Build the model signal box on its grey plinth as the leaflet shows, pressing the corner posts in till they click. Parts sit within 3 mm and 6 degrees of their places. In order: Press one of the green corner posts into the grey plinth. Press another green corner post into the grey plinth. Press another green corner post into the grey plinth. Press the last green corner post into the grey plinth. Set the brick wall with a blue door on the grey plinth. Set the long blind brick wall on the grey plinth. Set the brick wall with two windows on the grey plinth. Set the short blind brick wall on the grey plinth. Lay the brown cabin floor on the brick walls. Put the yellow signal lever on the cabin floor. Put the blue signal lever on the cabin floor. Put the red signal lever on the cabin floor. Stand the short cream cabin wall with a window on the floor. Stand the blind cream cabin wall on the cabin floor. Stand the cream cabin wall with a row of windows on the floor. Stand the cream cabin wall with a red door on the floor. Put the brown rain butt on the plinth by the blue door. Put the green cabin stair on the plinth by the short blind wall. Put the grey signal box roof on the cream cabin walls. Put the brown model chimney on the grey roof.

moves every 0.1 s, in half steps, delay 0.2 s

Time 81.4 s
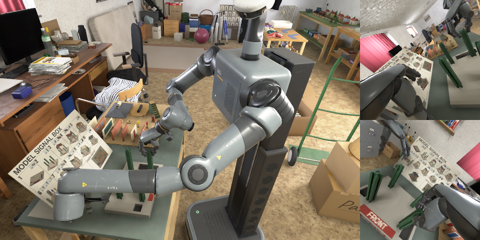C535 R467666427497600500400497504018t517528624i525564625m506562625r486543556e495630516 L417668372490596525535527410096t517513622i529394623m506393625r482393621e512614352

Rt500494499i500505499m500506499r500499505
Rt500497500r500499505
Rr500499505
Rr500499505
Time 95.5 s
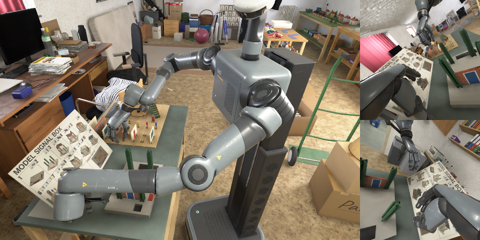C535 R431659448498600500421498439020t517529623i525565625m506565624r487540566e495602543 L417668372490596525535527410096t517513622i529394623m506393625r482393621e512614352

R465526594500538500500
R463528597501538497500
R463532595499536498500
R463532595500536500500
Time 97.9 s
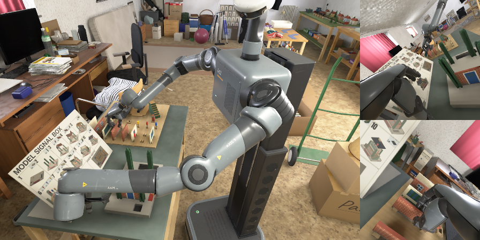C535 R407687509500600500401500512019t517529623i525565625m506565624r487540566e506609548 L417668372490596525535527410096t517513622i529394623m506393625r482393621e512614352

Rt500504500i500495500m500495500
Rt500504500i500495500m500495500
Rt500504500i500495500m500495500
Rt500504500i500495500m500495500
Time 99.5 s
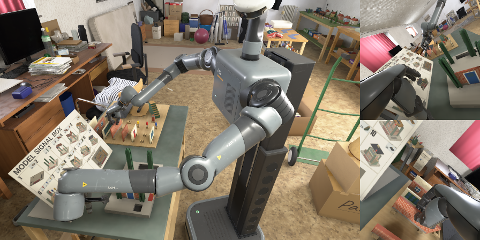C535 R406683509500600500401500512001t517538623i524556625m506555624r487540560e506607549 L417668372490596525535527410096t517513622i529394623m506393625r482393621e512614352

R501474497r500501499
R504450488
R513434465
R521432441r500501499e493474505
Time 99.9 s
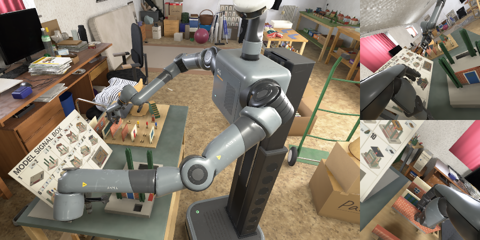C535 R407678508500600500401499512001t517538623i524556625m506555624r487541558e506604550 L417668372490596525535527410096t517513622i529394623m506393625r482393621e512614352

R525436424500498500500e487480499
R528446415
R531456410
R531460410
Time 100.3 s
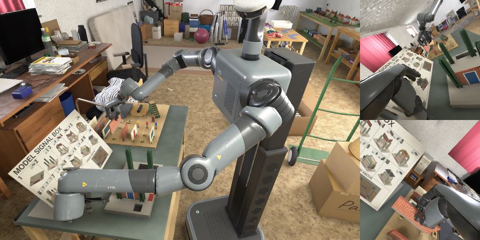C535 R412664492499600500401499511001t517538623i524556625m506555624r487542557e504601550 L417668372490596525535527410096t517513622i529394623m506393625r482393621e512614352

R532464407
R533466405500498500500
R533468405e463518458
R531470405e462518454
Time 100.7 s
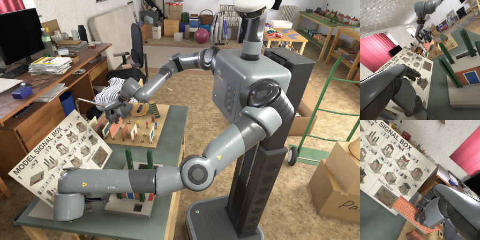C535 R419656472499600500401499511001t517538623i524556625m506555624r487542557e498605543 L417668372490596525535527410096t517513622i529394623m506393625r482393621e512614352

R533474405e463524446
R533476405498498501500e463522441
R533478405e463518435
R535480404e463516428
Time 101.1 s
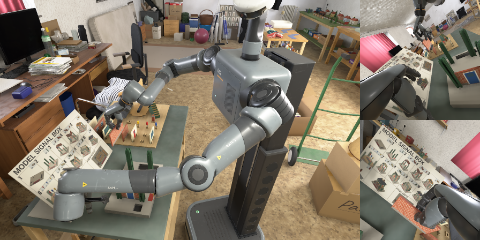C535 R426650451498600500401498510001t517538623i524556625m506555624r487542557e489610532 L417668372490596525535527410096t517513622i529394623m506393625r482393621e512614352

R534480402e464514421
R532482403e469512417
R532486403e473508416
R532490409500498500500
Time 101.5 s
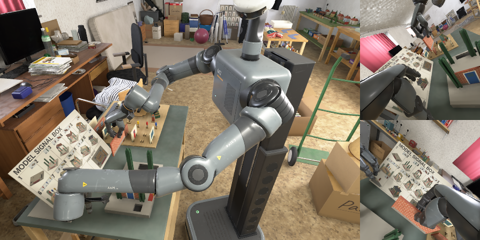C535 R434646429498600499401498510001t517538623i524556625m506555624r487542557e482613514 L417668372490596525535527410096t517513622i529394623m506393625r482393621e512614352

R527496428
R519502453
R509504478
hold
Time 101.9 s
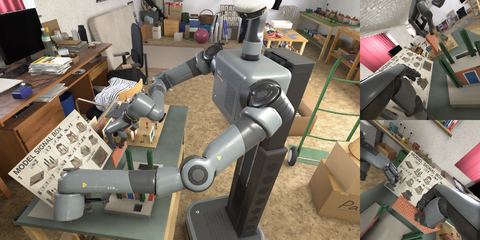C535 R439645413498600500400498509001t517538623i524556625m506555624r487542557e479614500 L417668371490596525535527410096t517513622i529394623m506393625r482393621e512614352

hold
hold
R500500500501500502500
R499502498501502504500
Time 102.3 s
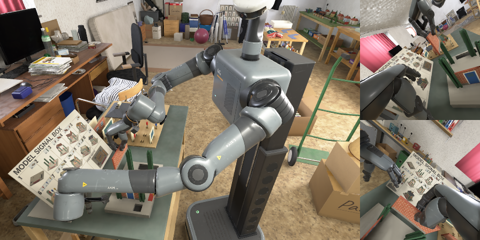C535 R440646412498600499400498509001t517538623i524556625m506555624r487542557e479614499 L417668372490596525535527410096t517513622i529394623m506393625r482393621e512614352

R501506497501502504500
R502508499501500504500
R501510502
R501514502
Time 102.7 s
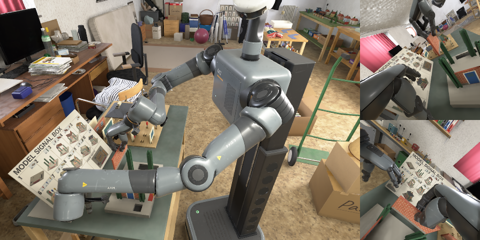C535 R440647412495600501401495510001t517538623i524556625m506555624r487542557e479615499 L417668372490596525535527410096t517513622i529394623m506393625r482393621e512614352

R500516500
R500516500
hold
R500502500
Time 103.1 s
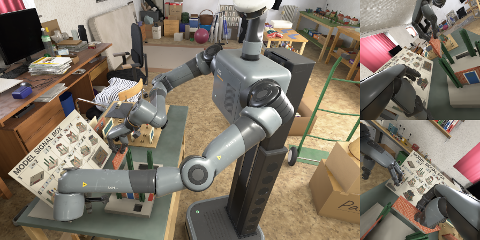C535 R440650412495600501401495510001t517538623i524556625m506555624r487542557e480616499 L417668372490596525535527410096t517513622i529394623m506393625r482393621e512614352

hold
hold
R500524500
R500550500e508510504
R502568499e510514503
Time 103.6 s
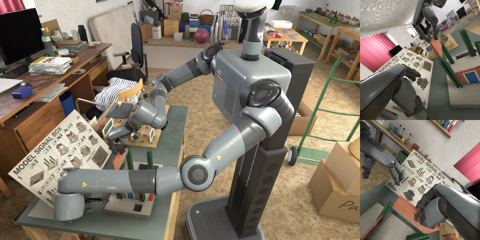C535 R439651412495600500401495510001t517538623i524556625m506555624r487542557e480617499 L417668372490596525535527410096t517513622i529394623m506393625r482393621e512614352

R500572500
R501576502
R501576502
R500572500t500506498r500501500
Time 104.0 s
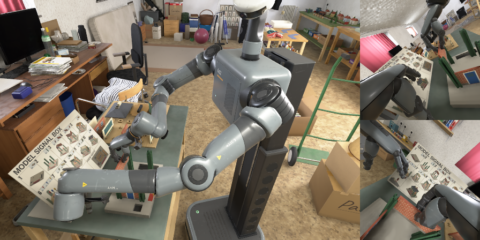C535 R439666412495600501401495510001t517538623i524556625m506555624r487542557e483621499 L417668372490596525535527410096t517513622i529394623m506393625r482393621e512614352

R500566500e511514494
R500548500
R502530499
R503514501
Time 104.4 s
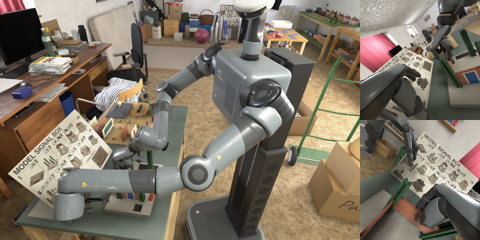C535 R439682412495600501401495510001t517537623i524555624m506555624r486543557e485624498 L417668371490596525535527410096t517513622i529394623m506393625r482393621e512614352

R500504500
hold
hold
Rt500504499i500497499
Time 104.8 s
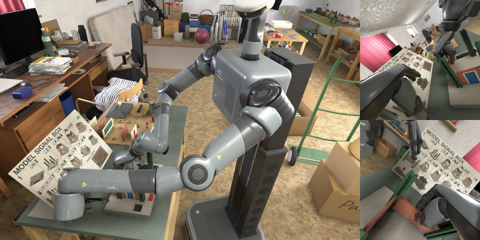C535 R440684412495600500401495510001t517538623i524555624m506555624r486543557e486625498 L417668372490596525535527410096t517513622i529394623m506393625r482393621e512614352

Rt500501500i500499500m500499500
Rt500499500i500501500m500501500
Rt500499500i500502500m500502500
Rt500498500i500502500m500502500
Rt500498500i500503500m500503500
Rt500496500i500504500m500504500
Rt500497500i500504500m500505500r500499504
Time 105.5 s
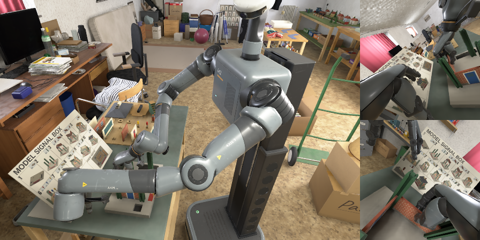C535 R440685412495600501401495510006t516535623i524558625m506557625r486543557e486625498 L417668372490596525535527410096t517513622i529394623m506393625r482393621e512614352

Ri500503500r500499505
Rr500499505
Rt501499500i500501500r500499505
Rr500499505
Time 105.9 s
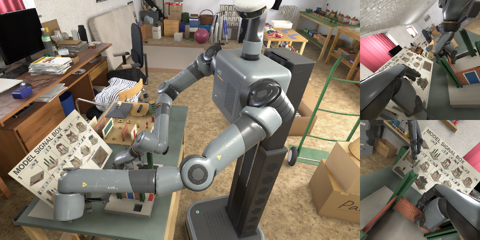C535 R440685412495600501401495510013t516532623i525562625m506562624r487542561e486625498 L417668372490596525535527410096t517513622i529394623m506393625r482393621e512614352

hold
hold
R500476500t500497500i500503500m500503500
R499448503
